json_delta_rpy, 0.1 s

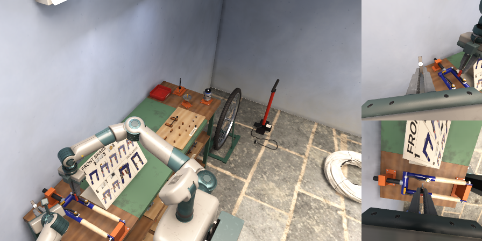R 658 -7 206, -2 1 -100, -100 -2 2, 11. L 663 207 322, 79 -24 -56, -29 -96 0, 11. Base. Camera -188 642 1568, 31 -69 -66, -89 -46 6

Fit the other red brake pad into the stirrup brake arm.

{"right": {"position": {"x": 0.1, "y": -0.2, "z": -9.5}, "grip": 0.00}, "left": {"grip": 0.06}}
